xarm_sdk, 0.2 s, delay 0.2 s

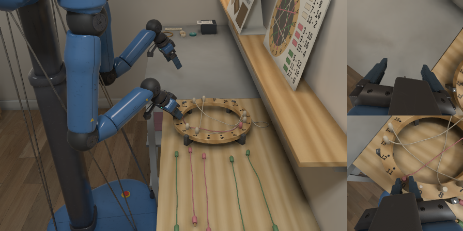R 354 22 827, 48 37 -80, 60 -80 0, 22. L 388 404 903, 42 20 -89, 37 -93 -3, 94. Base. Camera 215 -1175 1578, 9 84 -53, 99 -12 -2
right.set_servo_cartesian([354.1, 22.5, 827.0, -179.7, -37.1, 36.8])
right.set_gripper_position(200)
left.set_servo_cartesian([387.7, 403.7, 903.5, -178.0, -27.6, 20.6])
left.set_gripper_position(850)
base.move(0.0, 0.0, 0.0)

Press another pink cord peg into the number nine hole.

right.set_servo_cartesian([351.5, 19.7, 831.3, -179.9, -37.4, 36.9])
right.set_gripper_position(252)
left.set_servo_cartesian([387.7, 403.4, 903.5, -178.0, -27.6, 20.6])
base.move(-0.1, 0.0, 0.0)
